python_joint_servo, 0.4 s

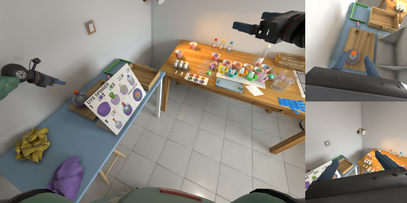R joints 16 83 -1 142 40 -42 -132, 635 -341 642, 93 32 -16, 34 -93 14, 110. L joints 4 70 -6 108 -105 54 -8, 734 566 278, 60 -27 -76, -42 -91 0, 51. Torso joints 848. Base. Head 0 50. Camera 136 1 803, 64 0 -77, 0 -100 0
right.servo_j([0.284, 1.455, -0.014, 2.485, 0.702, -0.739, -2.297])
right.gripper.move(0.110)
left.servo_j([0.069, 1.215, -0.097, 1.882, -1.835, 0.942, -0.131])
left.gripper.move(0.051)
torso.move(0.848)
base.move(0.000, 0.000, 0.000)
head.move(-0.001, 0.868)

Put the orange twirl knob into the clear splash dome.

finish()
